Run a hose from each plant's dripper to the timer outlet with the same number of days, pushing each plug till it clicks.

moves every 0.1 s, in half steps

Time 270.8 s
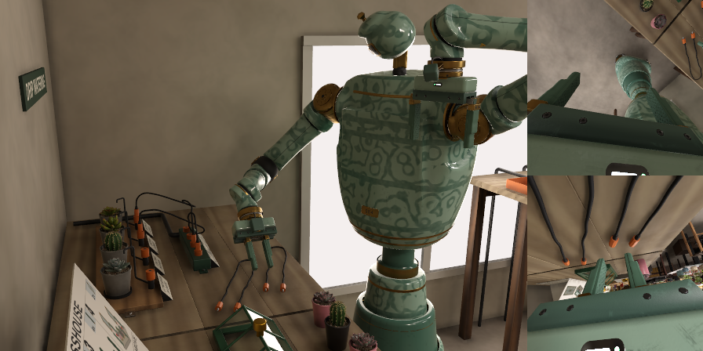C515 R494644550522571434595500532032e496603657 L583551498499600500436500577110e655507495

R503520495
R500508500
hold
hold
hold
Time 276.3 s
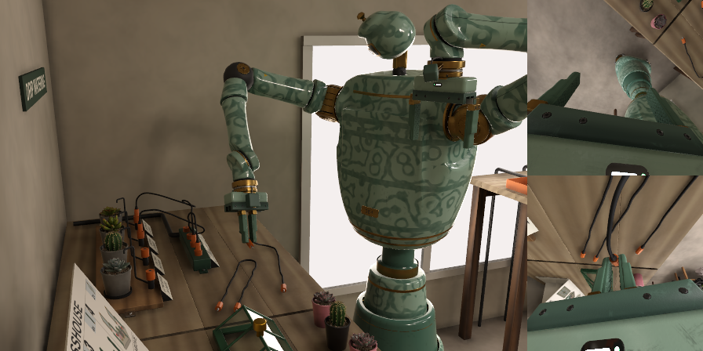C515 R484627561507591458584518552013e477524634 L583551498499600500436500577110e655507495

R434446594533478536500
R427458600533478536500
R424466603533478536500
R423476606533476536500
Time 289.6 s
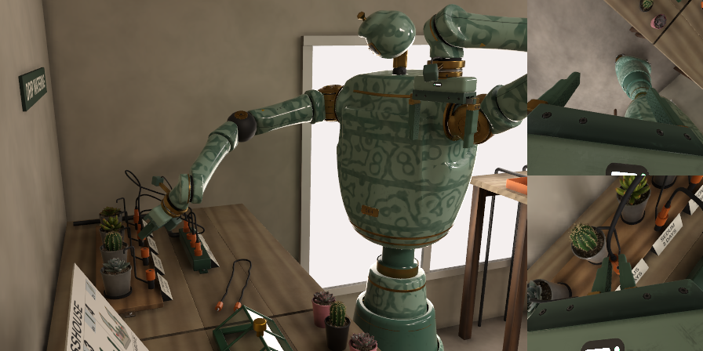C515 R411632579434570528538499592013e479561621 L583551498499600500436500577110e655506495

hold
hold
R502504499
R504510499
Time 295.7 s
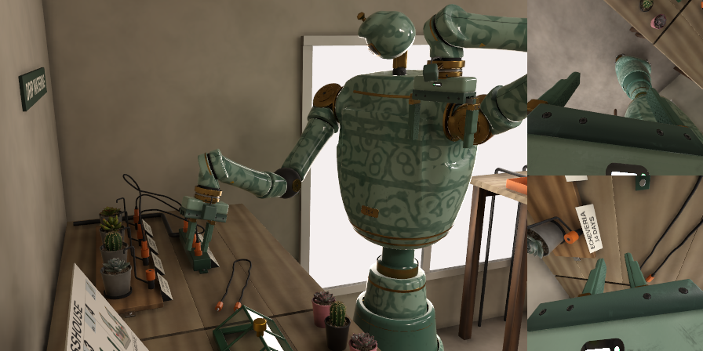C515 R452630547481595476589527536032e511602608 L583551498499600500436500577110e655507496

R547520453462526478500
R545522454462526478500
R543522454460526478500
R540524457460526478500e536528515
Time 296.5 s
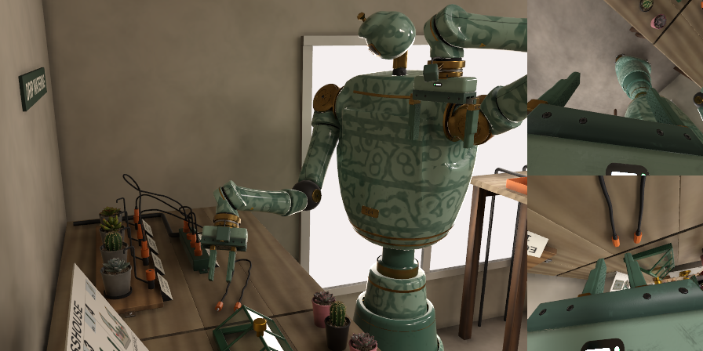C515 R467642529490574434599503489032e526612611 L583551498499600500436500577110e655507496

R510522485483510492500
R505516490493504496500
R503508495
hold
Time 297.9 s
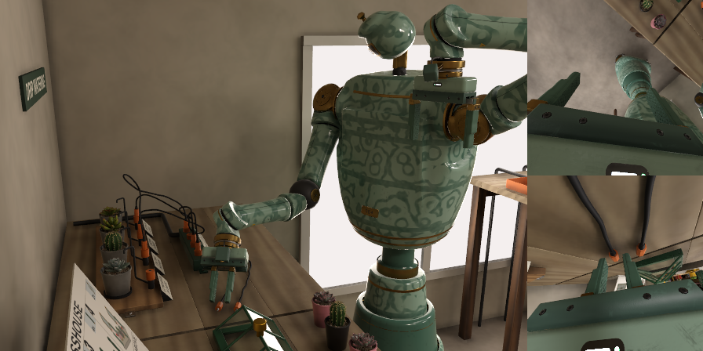C515 R467653523490571430599500486026e525611611 L583551498499600500436500577110e655507495

R499510498
R500504500
hold
hold
R501500502500502500474
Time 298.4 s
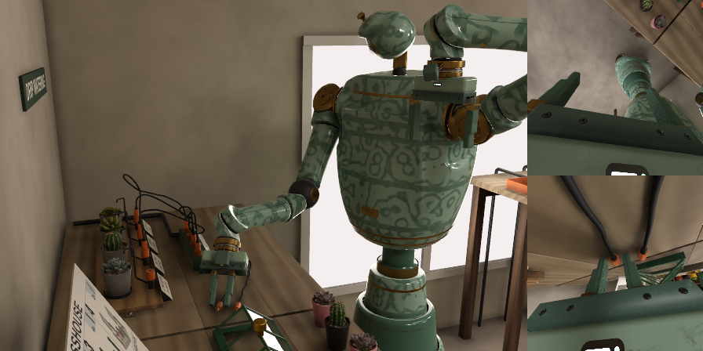C515 R467654523490571430599500486026e525611610 L583551498499600500436500577110e655507496

hold
hold
hold
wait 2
R500488500501498502500
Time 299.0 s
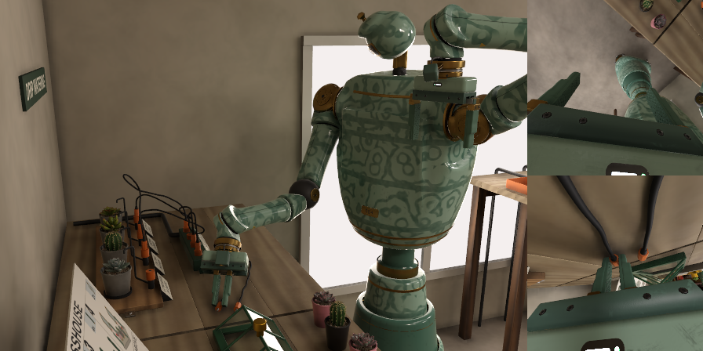C515 R467655523490571430599500485014e525611610 L583551498499600500436500577110e655507496

R501472502504494505500
R498452509507488510500
R496434514513482515500
R494420523519476522500
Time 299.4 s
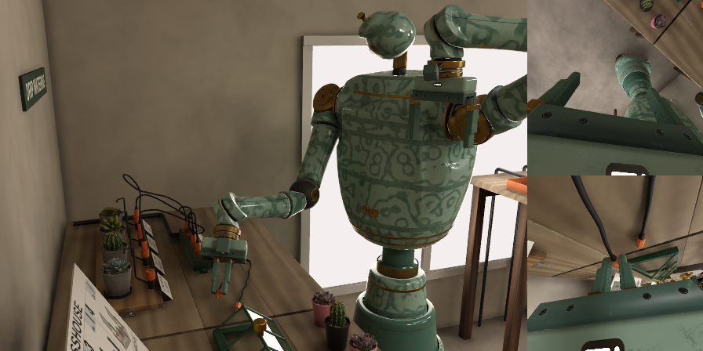C515 R466645524490574433600508494014e525611610 L583551498499600500436500577110e655507496

R492410531523470529500e477486494
R487408541525468530500e472484496
R483414551527468530500e471482494
R482420559527466530500
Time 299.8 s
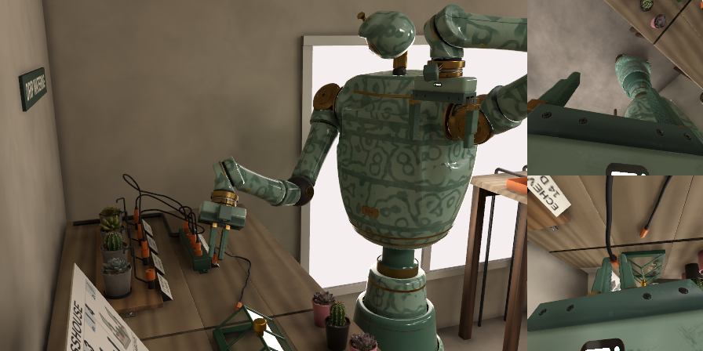C515 R464626533487583445594528520014e520608609 L583551498499600500436500577110e655507495

R478426569527466530500
R474434576526466532500
R472442583526466532500
R470450590527466530500e477496513
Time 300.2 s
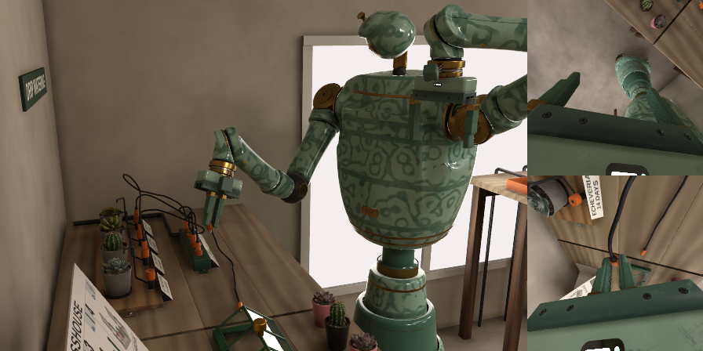C515 R460611549479588458576542549014e515606610 L583551498499600500436500577110e655507495

R469460594527466530500e476500519
R468472597527466530500e483506526
R466480599527466530500e483510536
R465490600528466531500
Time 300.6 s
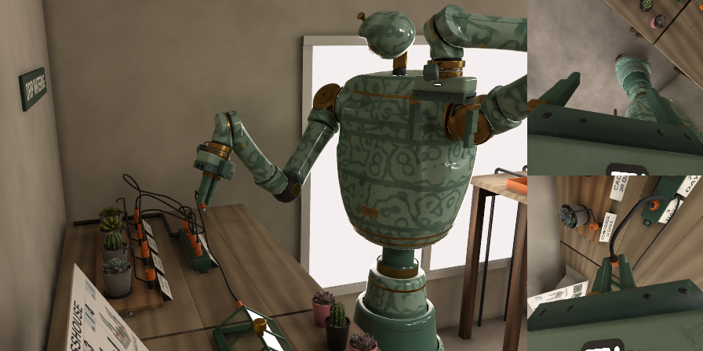C515 R453604570468589469550544574014e511607616 L583551498499600500436500577110e655507496

R465500602528466531500
R465512602527466530500
R466522597525466530500
R469532592525468530500
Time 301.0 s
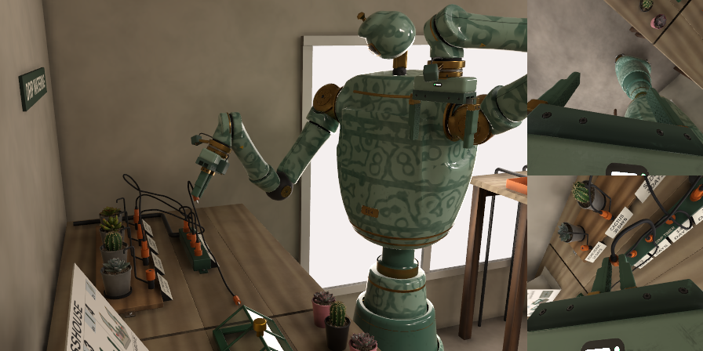C515 R446606592454586477519535592014e506612639 L583551498499600500436499577110e655507495

R471542588525468530500
R472554577525466530500
R476564567525466530500
R480572554523468529500
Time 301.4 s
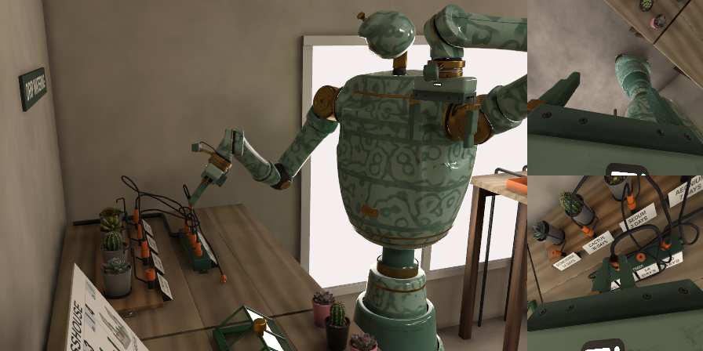C515 R440618609441578480489517598014e510612670 L583551498499600500436499577110e655507495

R485574542520470525500
R491568528516478520500
R494556516510486514500
R498538509504492507500
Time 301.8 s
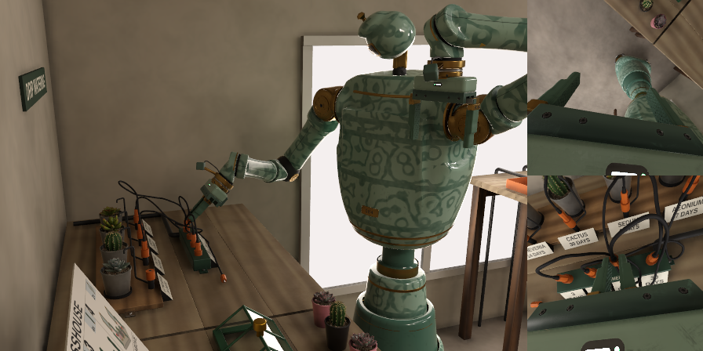C515 R438632616432571479471501596014e516609684 L583551498499600500436500577110e655507495

R501522504
R501510502500500500500
hold
hold
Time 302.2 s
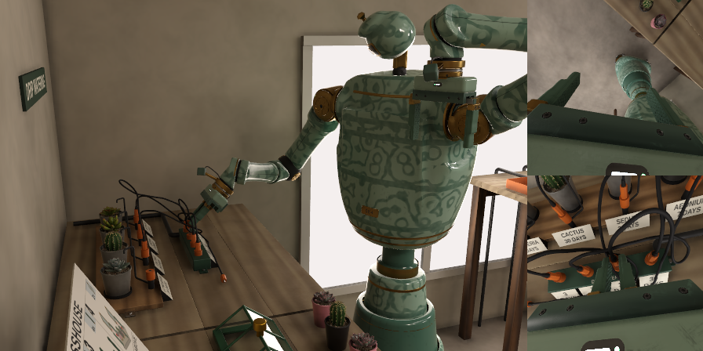C515 R438635616432570478470500595014e517609686 L583551498499600500436500577110e655507495

hold
hold
hold
hold
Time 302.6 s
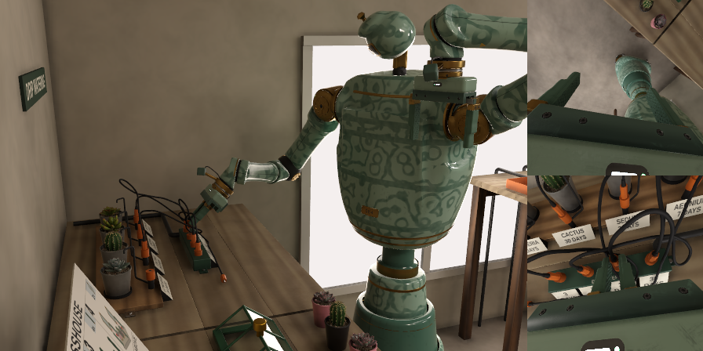C515 R438635616432570478470500595014e517609686 L583551498499600500436500577110e655507496

hold
hold
R500502500
R500506500
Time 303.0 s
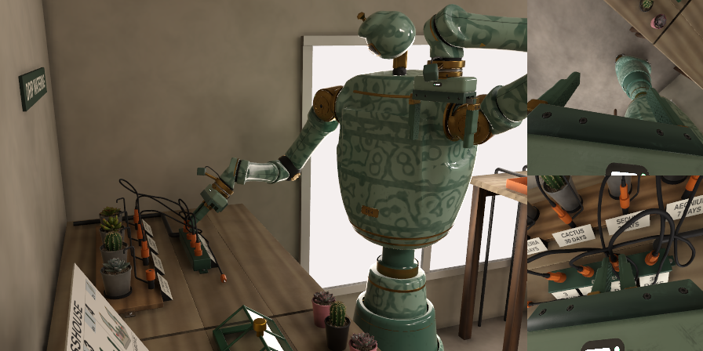C515 R438636616432570478470500595014e517609685 L583551498499600500436500577110e655507496

R500512500
R500516500
R500520500502500499500
R500522500501500498500
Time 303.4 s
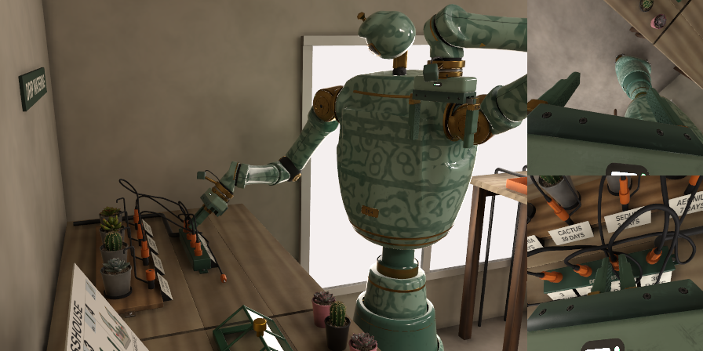C515 R437639616432570479470500595014e518610685 L583551498499600500436500577110e655507495

R502526501501500496500
R505536503502500493500
R506538500504500491500
R506540500
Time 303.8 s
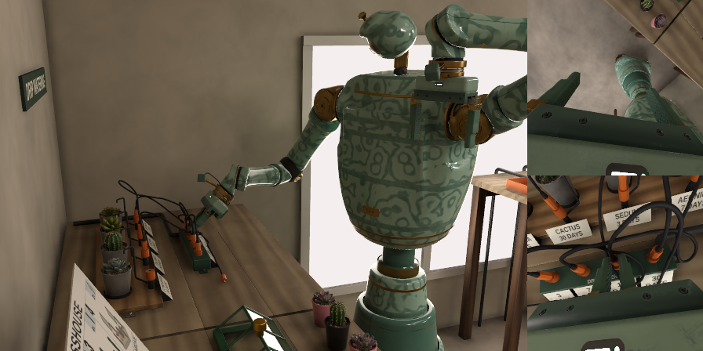C515 R437641616432570479470499595014e518610685 L584551498499600500436499577110e655507495

R504534501
hold
hold
hold
R504524501502498491500
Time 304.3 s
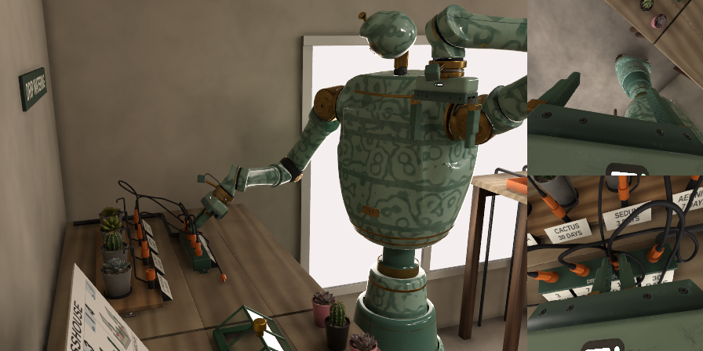C515 R437641616432570479470500595014e519610685 L584551498499600500436499577110e655507495

R502514499500498494500
R502506499501500498500
R500498500
R500496500500500500500
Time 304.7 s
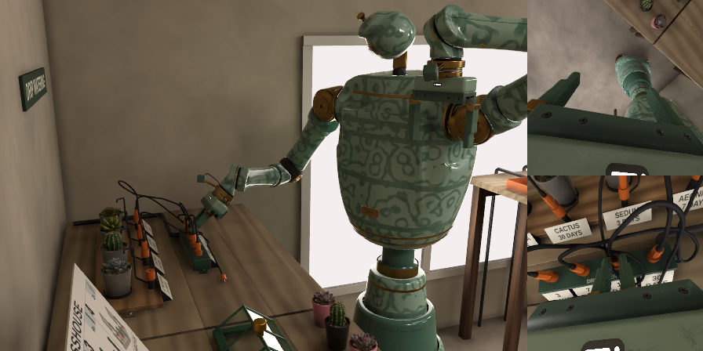C515 R437641616432570479470500595014e519610685 L583551498499600500436500577110e655507496

hold
hold
hold
R500496500500500500519
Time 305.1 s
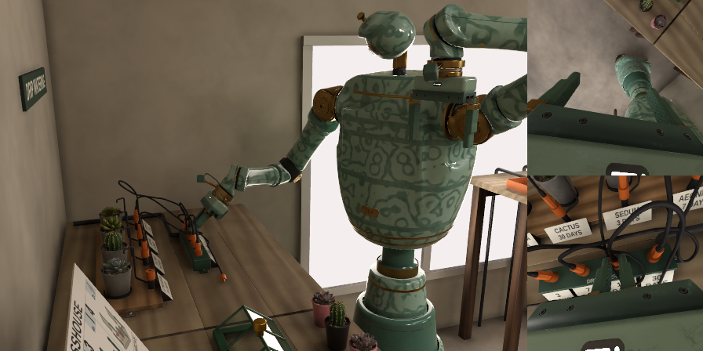C515 R437641616432570479470500595016e519610685 L583551498499600500436500577110e655507496

hold
R502498499
hold
hold
R505496503
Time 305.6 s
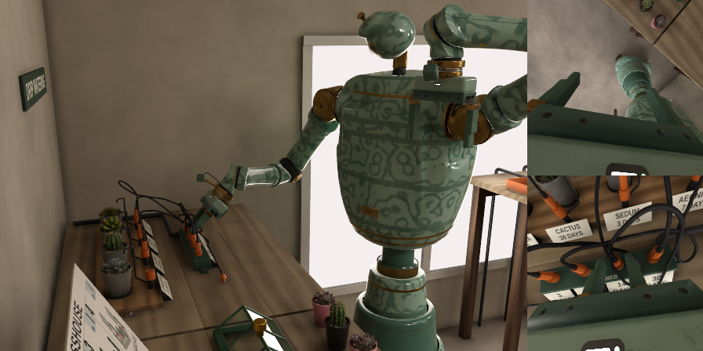C515 R437640616432570479470500595033e518610685 L583551498499600500436500577110e655507496

R512486505
R521470508
R530452510498502499500
R533438507496508493500
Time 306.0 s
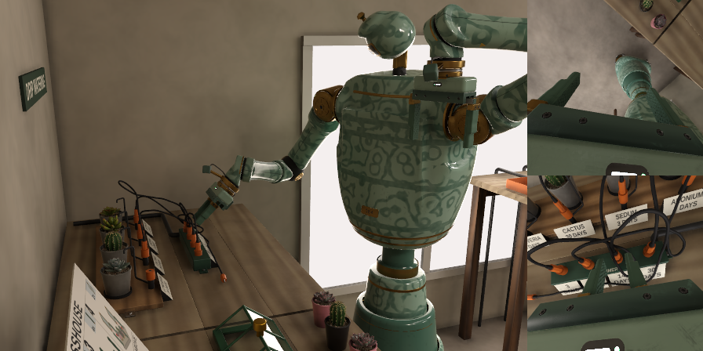C515 R443633618433571479471501596033e520610687 L583551498499600500436500577110e655507496

R532430501492514486500e491506482
R528432490487524477500e477516450
R525442478483530470500e470524417
R524454462482534468500e467524395
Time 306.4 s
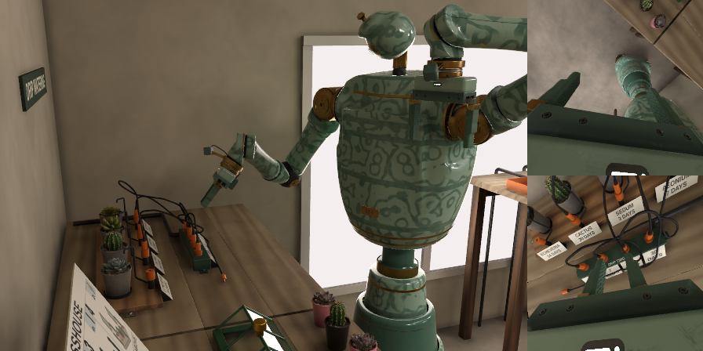C515 R449619615443580482491516598033e516613677 L583551498499600500436500577110e655507496

R525464449482536466500e469520380
R524474441481536464500e469508388
R525484436479536464500e459488424
R525494434480536466500e448470465
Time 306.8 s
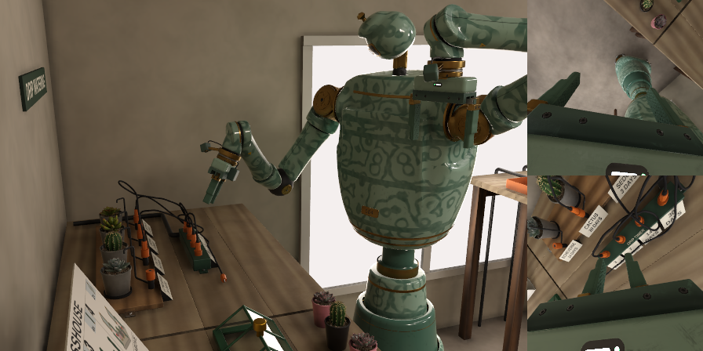C515 R454615601461590482523529593033e509614656 L583551498499600500436500577110e655507496

R523504437479536464500e445460491
R523514437479536464500e453462497
R525520436479536464500e473478485
R526526438479536464500e499500467
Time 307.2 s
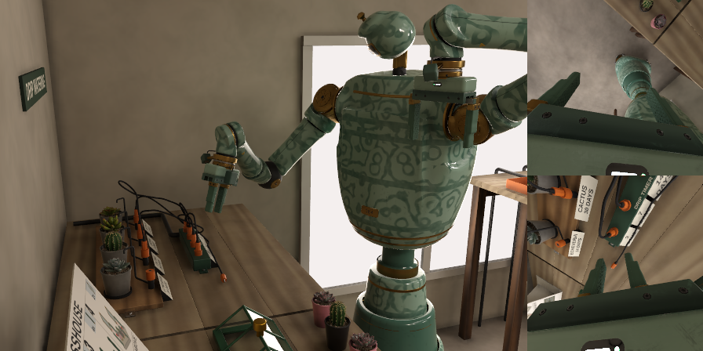C515 R459618587480595476555531578033e499607653 L583551498499600500436500577110e655507496

R524532439479536464500e517514458
R521538442477538465500e528522459
R518544447477536465500e535526463
R518550453477536465500e539526468
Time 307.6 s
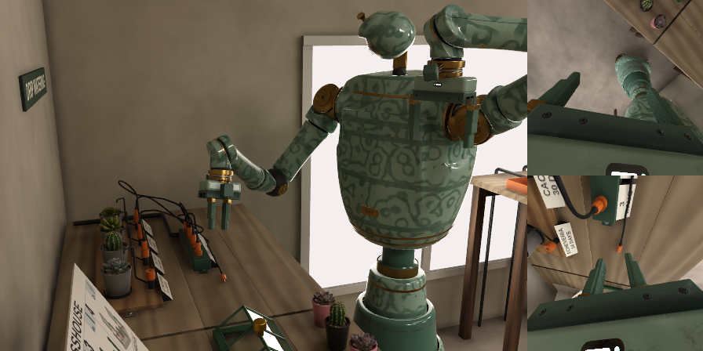C515 R463627575497593463581523554033e504611644 L583551498499600500436500577110e655507496

R515554458480536466500e542524473
R513558465480536466500e542524479
R510558470480534468500e542522486
R508554477484530473500
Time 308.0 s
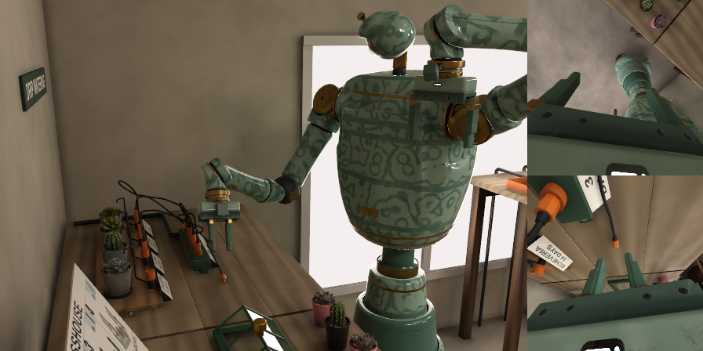C515 R466639567509586449596507528033e512616639 L583551498499600500436500577110e655507496

R506546484486522481500
R504534493490514488500
R501522498496508495500
hold
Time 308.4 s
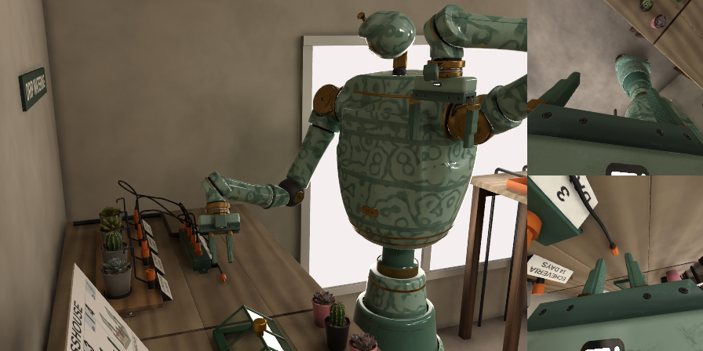C515 R466646565511582444598500519033e517618638 L583551498499600500436500577110e655507495

R500502500500500500500
hold
hold
R501502496500500500497
R502510491
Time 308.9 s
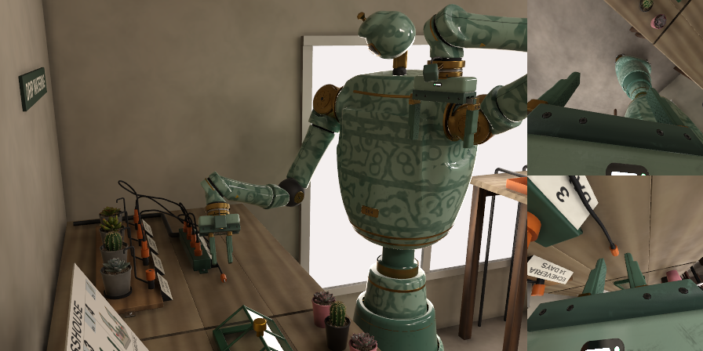C515 R466646565511582444598500519030e517618637 L583551498499600500436500577110e655507495

R504518484500500500496
R503526482500500500495
R504528484
R503524489
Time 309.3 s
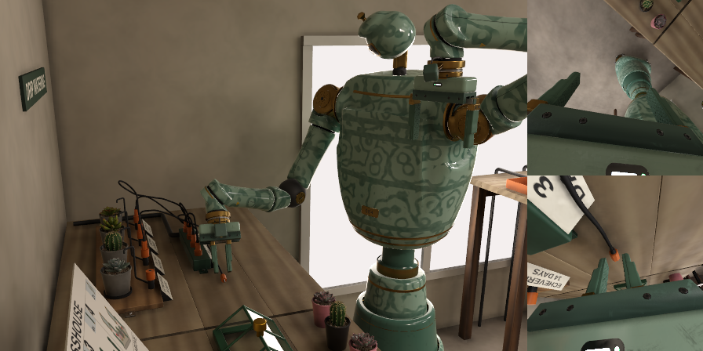C515 R467652561511582444598500519025e517618635 L583551498499600500436500577110e655507495

R502516493
R501510498
hold
hold
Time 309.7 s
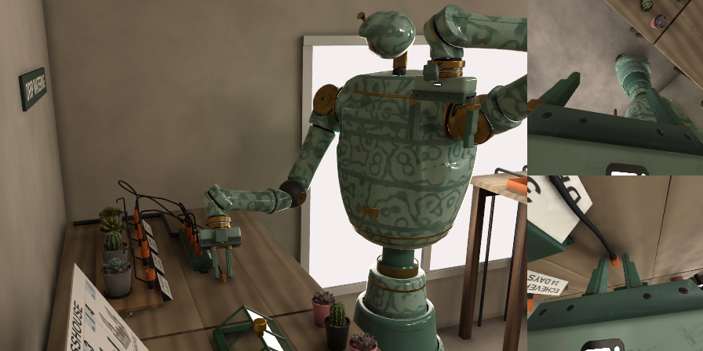C515 R467654560511582444598500519025e518618634 L583551498499600500436500577110e655507495

R500500500500500500476
hold
hold
hold
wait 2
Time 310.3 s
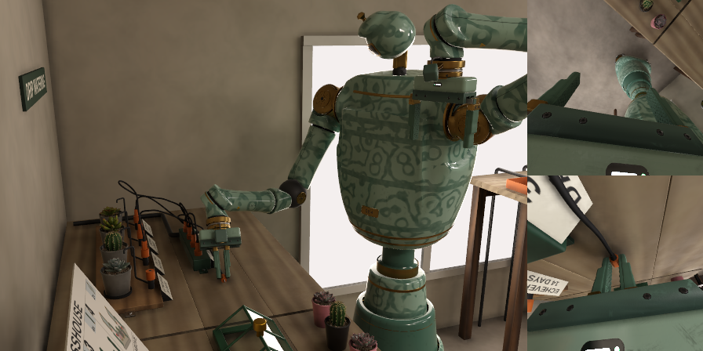C515 R467654560511582444598500519013e518618634 L583551498499600500436500577110e655507495

R500490500501498502500
R498482501502496506500
R494472500505490511500
R489464499509484518500
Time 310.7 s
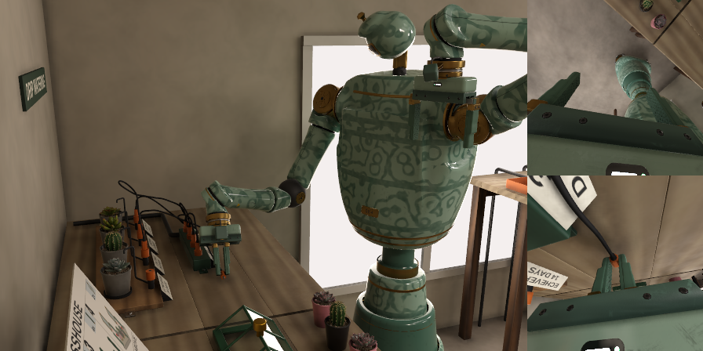C515 R466651560509584446597504523013e517617634 L583551498499600500436500577110e655507495

R485460498516476527500
R480460497520472532500
R476460497520470534500
R474462495520468534500
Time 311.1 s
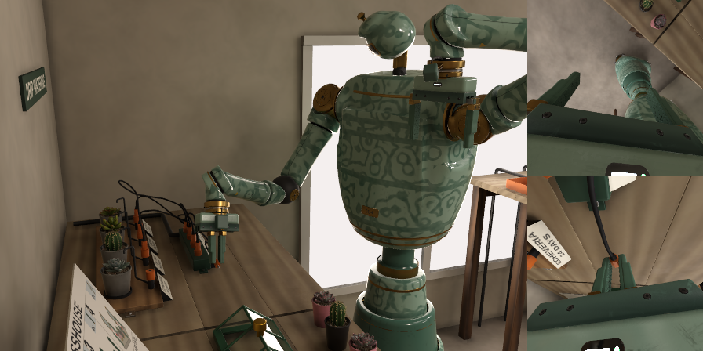C515 R462642559499591459588520543013e510613632 L583551498499600500436500577110e655507495

R471466492518468534500
R466468491519468536500
R466468489521470536500
R466470489521470536500
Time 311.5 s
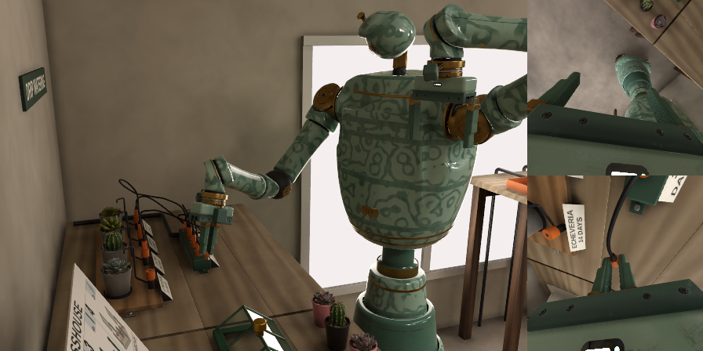C515 R455635557483594472567532567013e504608628 L583551498499600500436500577110e655507495

R463472488519468536500
R459474487519468536500
R458476485521470536500
R460478483521470536500
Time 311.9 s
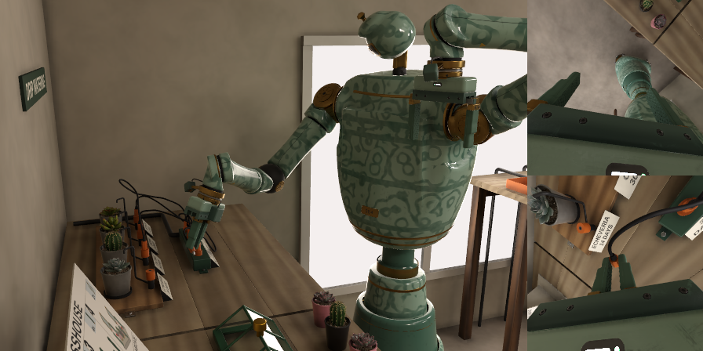C515 R446630554463591480540534585013e499602626 L583551498499600500436500577110e655507495

R458480483519468536500
R456480484518468534500
R457484481520468534500
R456488479521468536500
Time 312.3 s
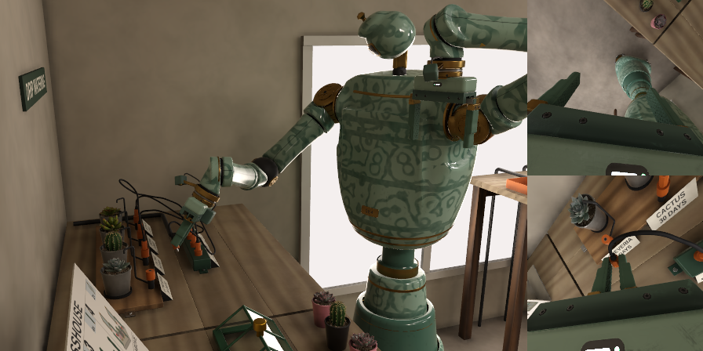C515 R438626551447583483513528595013e494597625 L583551498499600500436500577110e655507495

R456492479519468536500
R459498481518468534500
R461506482518470532500
R466514483515474531500
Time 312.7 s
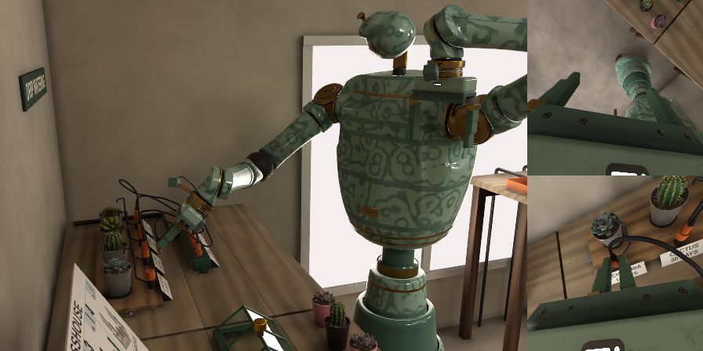C515 R427626546430568480481510598013e491593625 L583551498499600500436500577110e655507495

R475520484511480522500
R482522489506486515500
R490520493504492507500
R495516497
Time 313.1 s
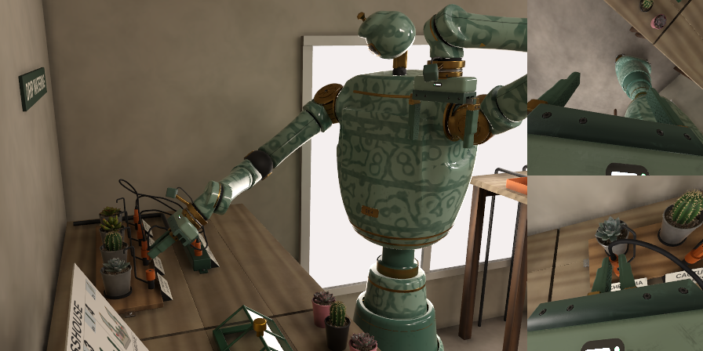C515 R422631544424560476470500595013e491592624 L583551498499600500436500577110e655507495

hold
hold
hold
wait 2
R500504500
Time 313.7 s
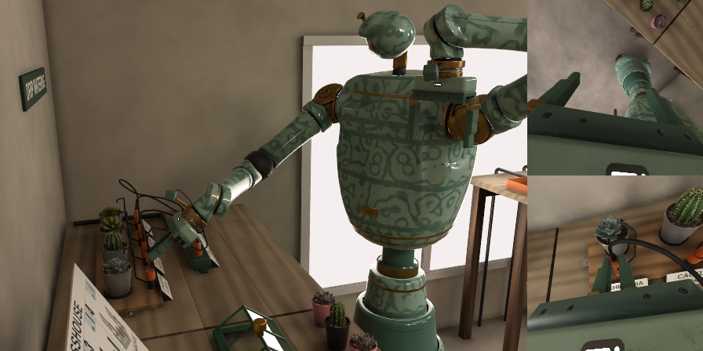C515 R422632544424561476470500595013e491592623 L583551498499600500436500577110e655507495

R502510501
R502516501
R502520501
R502522501
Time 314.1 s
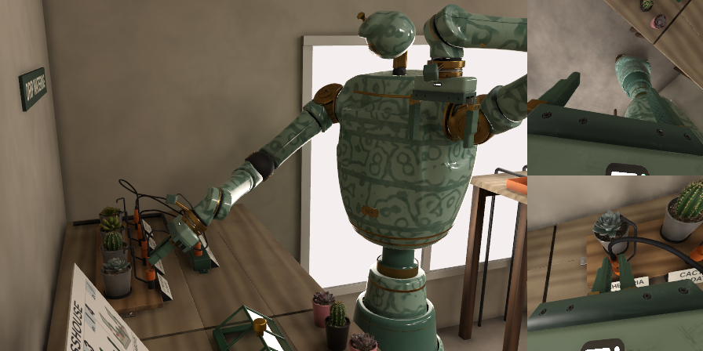C515 R422635544424561476470500595013e492593623 L583551498499600500436500577110e655507495

R502524501501500498500
R502526501501500496500
R505534503502500493500
R507538502
